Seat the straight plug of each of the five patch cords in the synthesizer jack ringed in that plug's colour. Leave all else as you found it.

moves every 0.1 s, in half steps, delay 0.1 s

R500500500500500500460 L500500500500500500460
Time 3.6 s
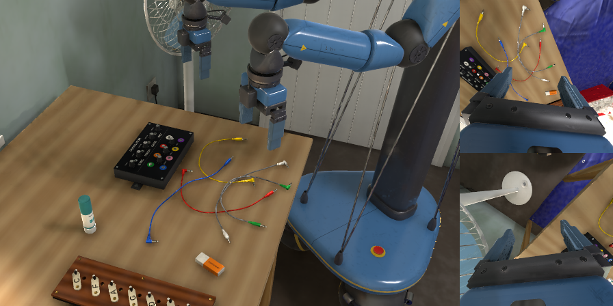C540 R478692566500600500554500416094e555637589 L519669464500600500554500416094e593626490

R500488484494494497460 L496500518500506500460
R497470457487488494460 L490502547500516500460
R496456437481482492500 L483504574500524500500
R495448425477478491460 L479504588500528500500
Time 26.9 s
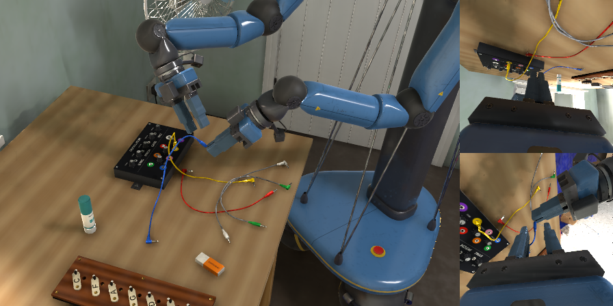C540 R485683485547576455572438469032e523645557 L491695480424565493502492400002e612674500

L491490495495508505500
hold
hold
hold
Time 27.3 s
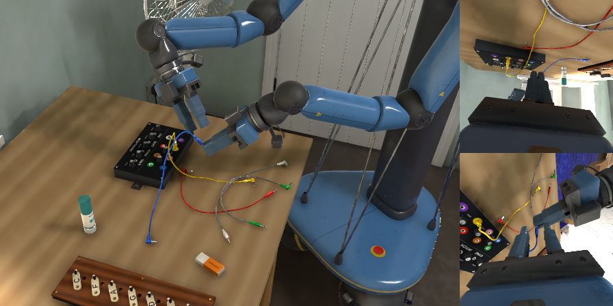C540 R485683485547576455572438469032e523645557 L489693479422562495497489401002e612674500

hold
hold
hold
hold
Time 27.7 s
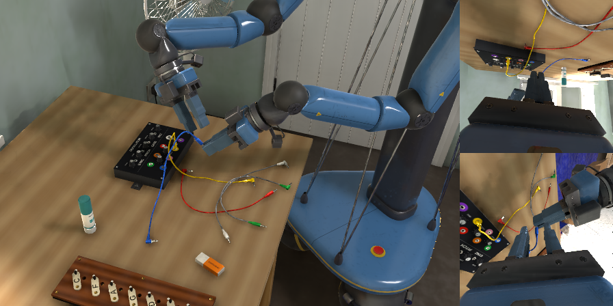C540 R485683485547576455572438469032e523645557 L489693479422562495497489401002e612674500

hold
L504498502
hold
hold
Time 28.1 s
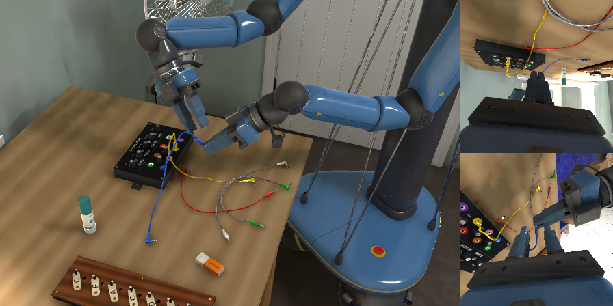C540 R485683485547576455572438469032e523645557 L490693479422562495497489401002e612674500

hold
hold
hold
hold
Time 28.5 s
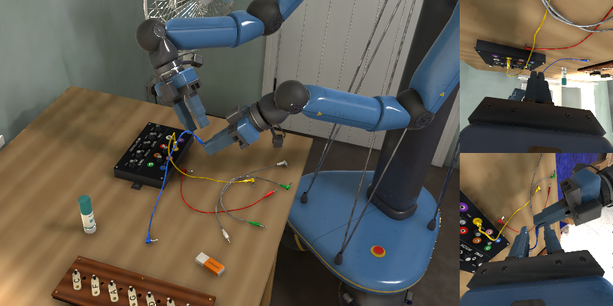C540 R485683485547576455572438469032e523645557 L490693479422562495497489401002e612674500

hold
hold
R500502496
R503512478500500496500
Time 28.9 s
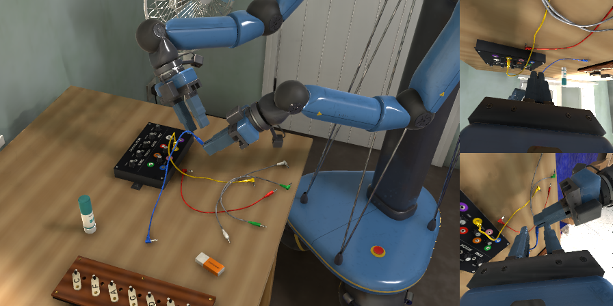C540 R485683485546576455572438469032e523645557 L490693479422562495497489401002e612674500

R505524462499498492500
R503524462499498492500
R502516472501500494500
R502506486500500496500
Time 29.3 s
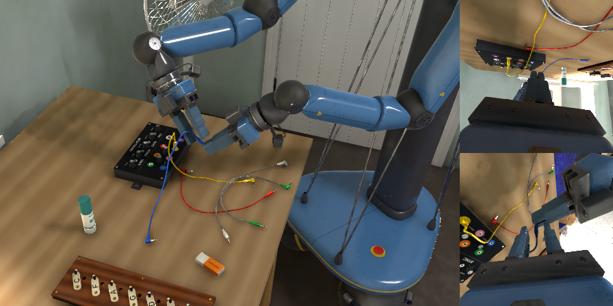C540 R486688478551574456569434470032e519636551 L490693479422562495497489401002e612674500

R500502496 L502498500
hold
R500498500500500502468
hold
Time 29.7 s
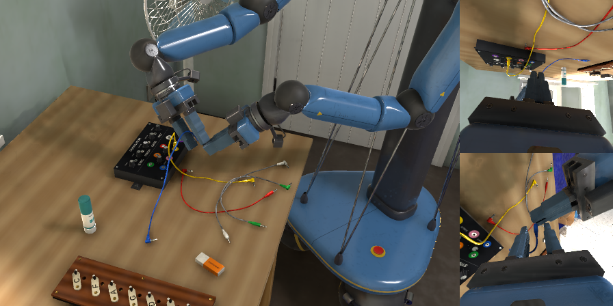C540 R486688477552573456568433470032e519635551 L490693479422562495497489401002e612674500

R500500500
hold
hold
hold
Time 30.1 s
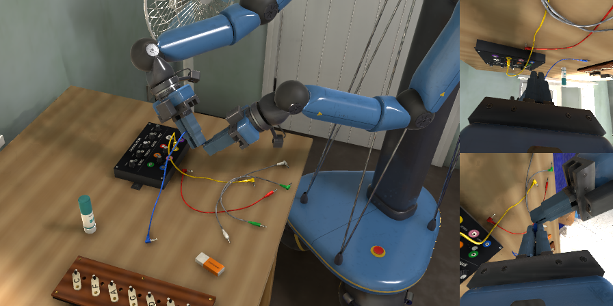C540 R486689477552573456568433470007e519635551 L490693479422562495497489401002e612674500

hold
hold
hold
L500498500500500500522
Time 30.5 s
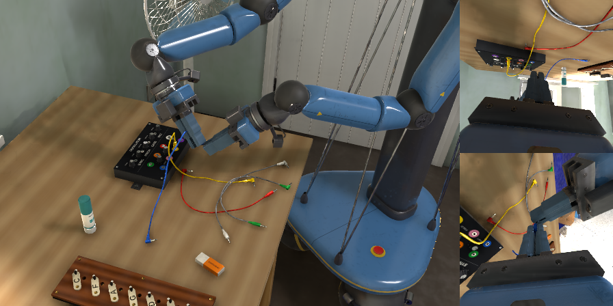C540 R486689477552573456568433470007e519635551 L490693479422562495497489401002e612674500

hold
hold
hold
hold
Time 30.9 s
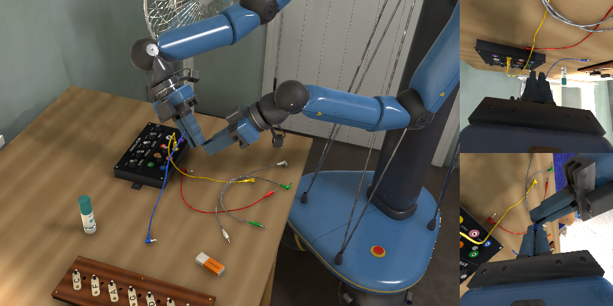C540 R486689477552573456568433470007e519635551 L490693479422562495497489401020e612674500

hold
hold
hold
hold
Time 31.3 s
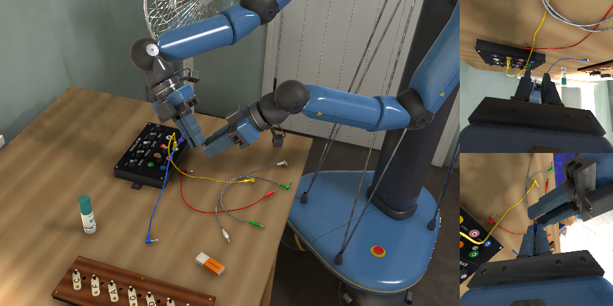C540 R486689477552573456568434470007e519635551 L490693479422562495497489401024e612674500

hold
R492496501 L516494502
R484492502 L532490500500500498500
R478492501497496512500 L544494483500502488500
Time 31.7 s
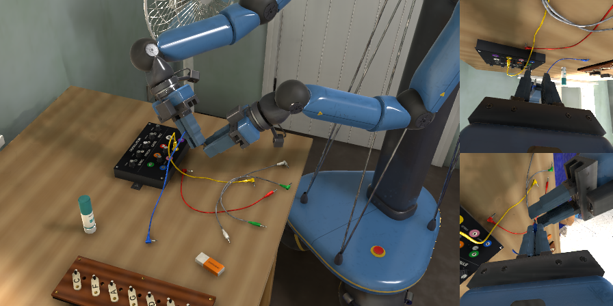C540 R485688477552573456568433470007e517632550 L492692479422562495497489401024e615675500

R476496501493490523500 L549502464499506474500
R476498501495488528500 L544508453500506466500
R476500501496486530500 L539514448499506464500
R478500499498484532500 L535518448499508462500
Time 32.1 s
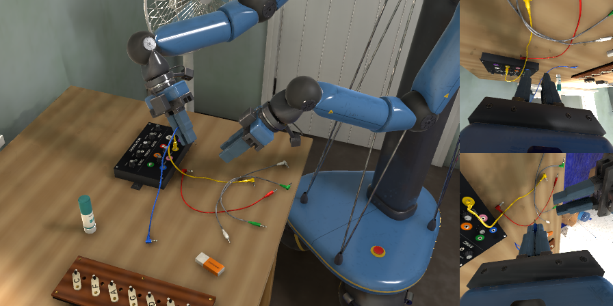C540 R479687478542580456580445477007e519635551 L502693471435576498492490401024e611673496

R478500499498484532500 L531520449499508462500
R478502501498484530500 L531520449499508462500
R478504501498484530500 L531522447499508462500
R478504501498484532500 L529522449499506462500
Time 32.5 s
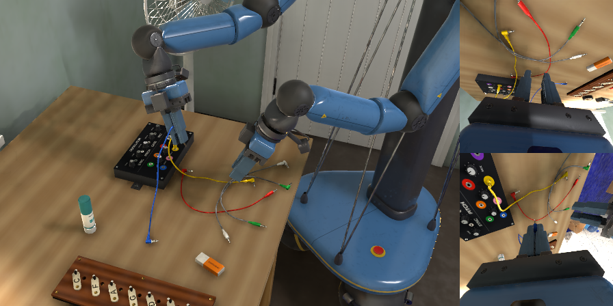C540 R474688478527587460593466489007e522638551 L509698460460591500482492402024e601668489

R480508501498484530500 L527524449499506462500
R476512501498484530500 L527526449499506464500
R474518501500484530500 L524530453498506466500
R474532501501486526500 L519532462500506472500
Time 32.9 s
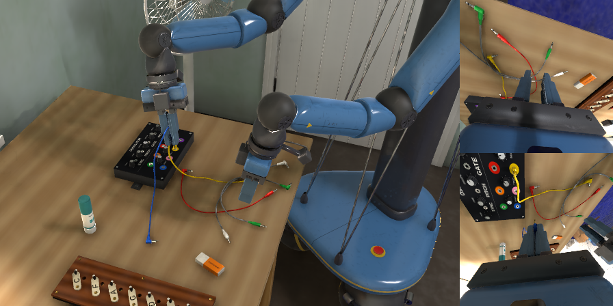C540 R469690478511592461599488502007e525642551 L515704448487599500476497403024e591661482

R474544501502490518500 L516530472499504480500
R482548502501494510500 L508518485500502488500
R490540501
R496522500
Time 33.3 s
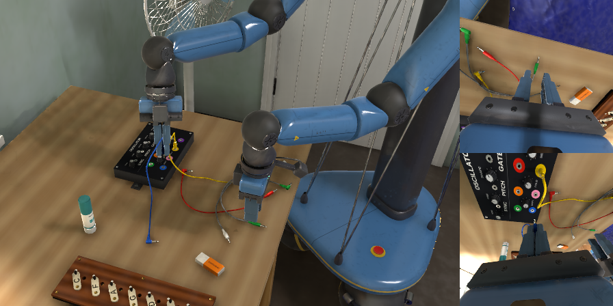C540 R464700478503593463600500509007e524641551 L517709443500600500473501404024e588657479

R500504500
hold
hold
hold
